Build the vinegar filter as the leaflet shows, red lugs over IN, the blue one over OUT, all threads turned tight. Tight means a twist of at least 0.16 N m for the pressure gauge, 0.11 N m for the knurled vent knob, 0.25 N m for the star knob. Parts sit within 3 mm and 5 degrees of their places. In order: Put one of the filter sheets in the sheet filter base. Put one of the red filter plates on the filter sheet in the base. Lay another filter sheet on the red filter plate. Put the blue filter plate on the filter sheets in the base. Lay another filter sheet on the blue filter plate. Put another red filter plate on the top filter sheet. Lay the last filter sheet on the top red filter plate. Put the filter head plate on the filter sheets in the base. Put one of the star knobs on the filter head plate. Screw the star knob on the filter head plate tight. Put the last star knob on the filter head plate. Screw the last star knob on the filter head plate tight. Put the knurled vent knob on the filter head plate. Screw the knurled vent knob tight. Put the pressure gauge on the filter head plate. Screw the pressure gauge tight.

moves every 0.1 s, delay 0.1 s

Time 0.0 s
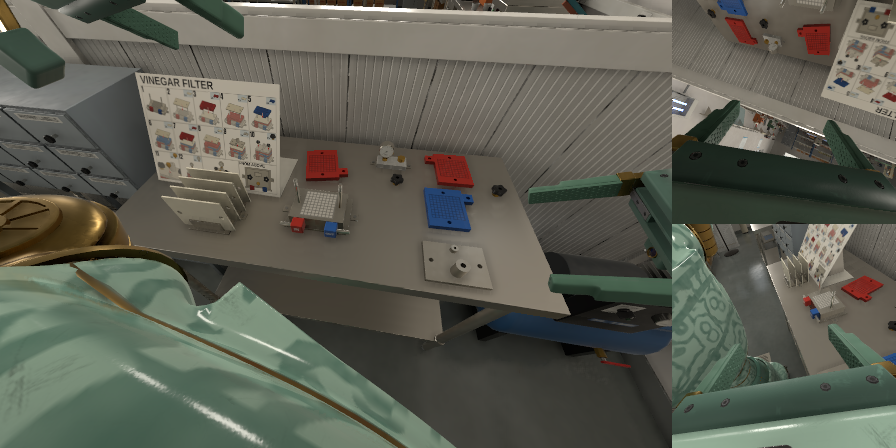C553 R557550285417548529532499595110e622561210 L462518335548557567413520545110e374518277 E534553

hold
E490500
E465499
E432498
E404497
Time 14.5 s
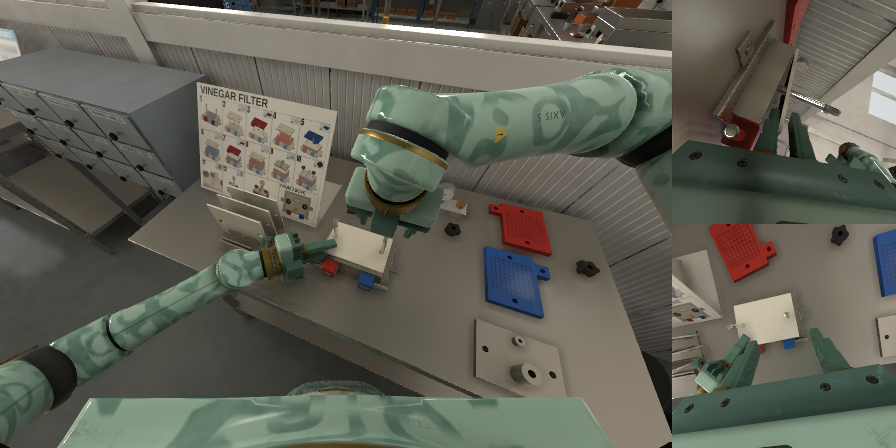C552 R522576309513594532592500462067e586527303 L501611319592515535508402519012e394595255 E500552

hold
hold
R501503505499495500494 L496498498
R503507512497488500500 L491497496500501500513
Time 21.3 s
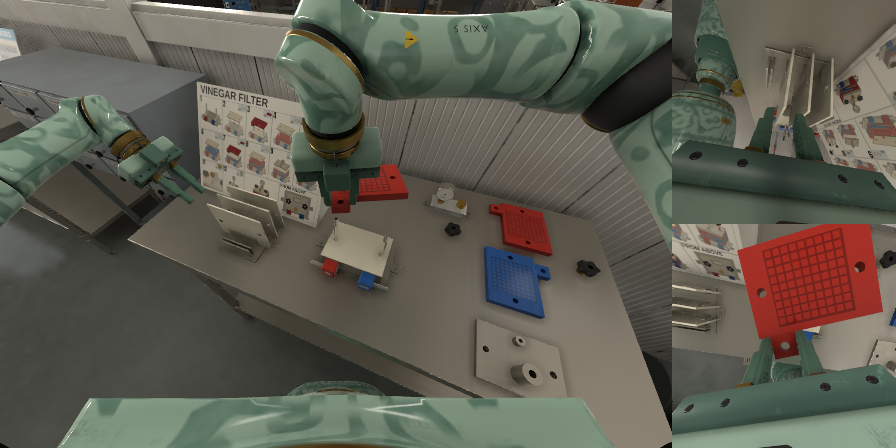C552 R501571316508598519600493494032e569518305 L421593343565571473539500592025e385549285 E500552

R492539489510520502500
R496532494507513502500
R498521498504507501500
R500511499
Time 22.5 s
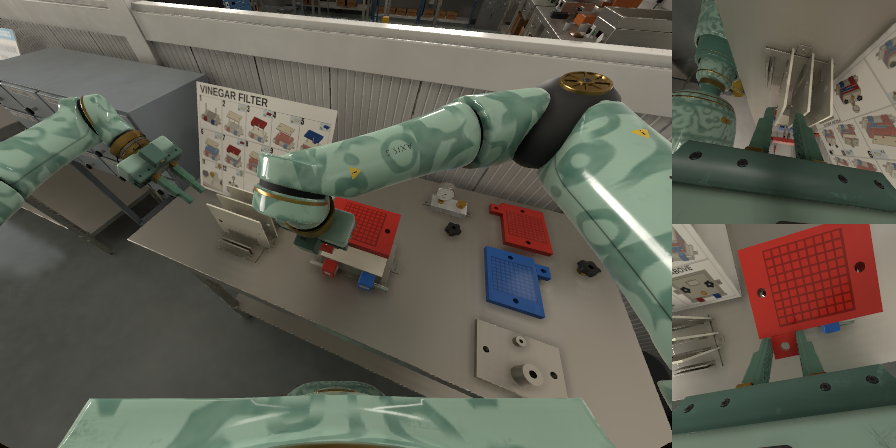C552 R497591312514594532592500460032e559530307 L421593343565571473539500592025e385549285 E500552

R502503501
R501504500
R500504499
R500504499
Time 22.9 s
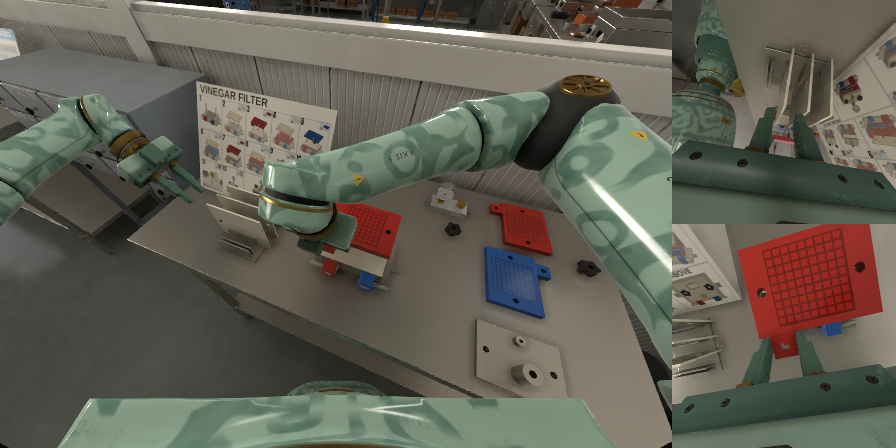C552 R497593312514593534592501460032e560531307 L421593343565571473539500592025e385549285 E500552

R500503499
R500501500
hold
hold
hold
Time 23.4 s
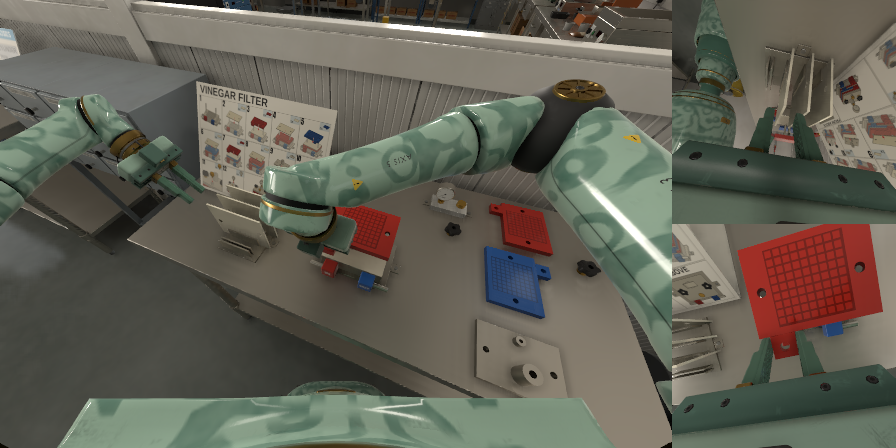C552 R497594312514593534592501460032e560532307 L421593343565571473539500592025e385549285 E500552

hold
R500506499
R500514499e499505500
R501524499e497508500
R501531499e497514500
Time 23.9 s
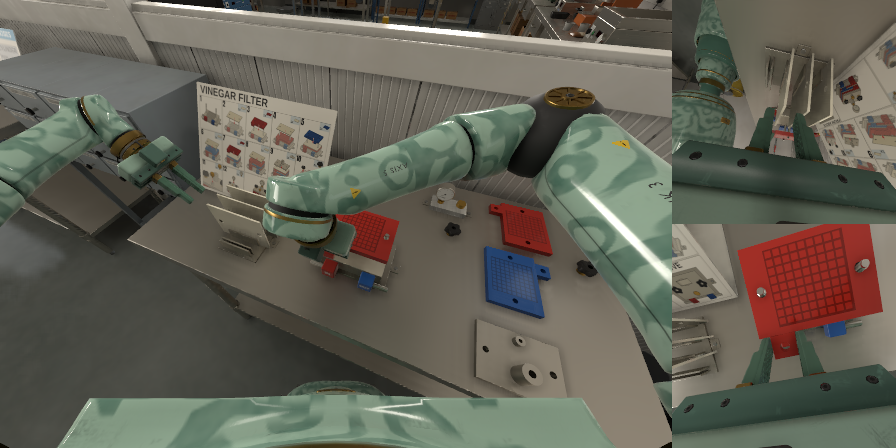C552 R497599313514593534592501460032e559534307 L421593343565571473539500592025e385549285 E500552

R500532499e496514500
R500525499e495507500
R500515499e497502500
R501507499500500500524e499501500
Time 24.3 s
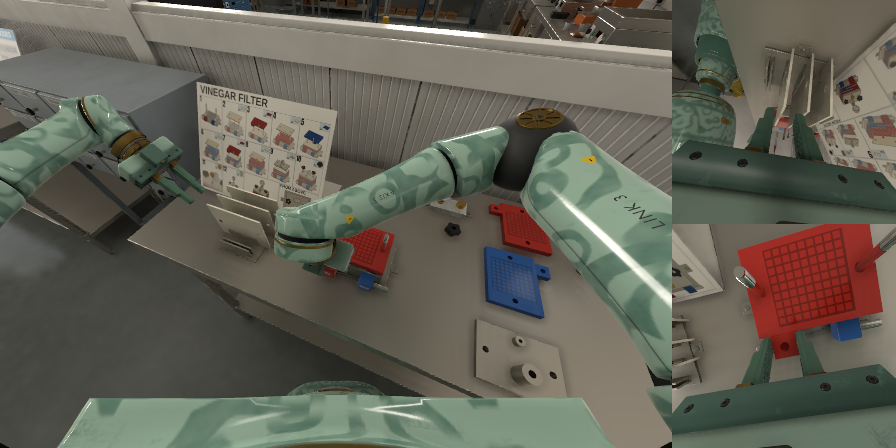C552 R497611312514593534592501460032e557538307 L421593343565571473539500592025e385549285 E500552

hold
hold
R500500500
hold
hold
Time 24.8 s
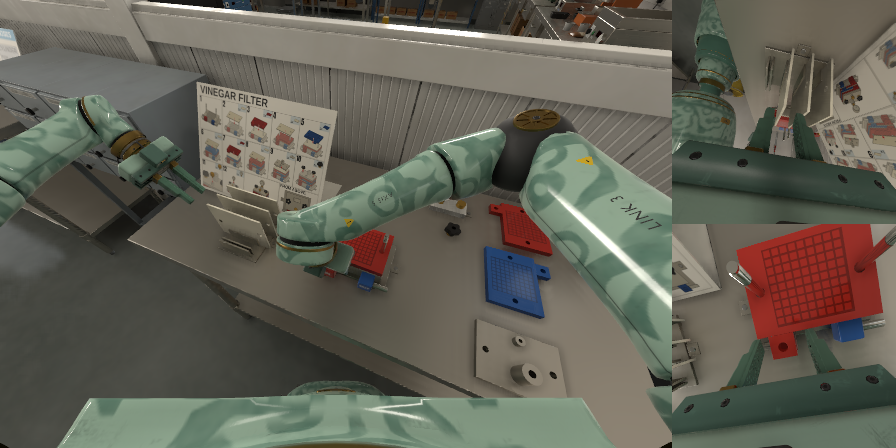C552 R498612312514593534592501460056e557539307 L421593343565571473539500592025e385549285 E500552

hold
R499496498 L504504498499500500500
R499491496500500500511 L508508496
R502482495 L513513494
R506474494 L516517493499501500500
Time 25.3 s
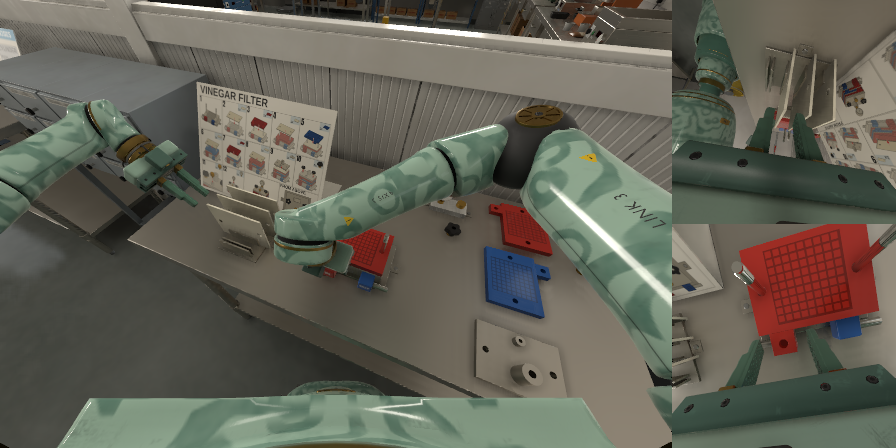C552 R497610311514593534592501460067e557538307 L423596342565571472539501592025e385550284 E500552

R514465495 L516517493
R523460496499499500500 L514514494
R532457499 L510509496
R537457502498500500500 L506506497501499500474
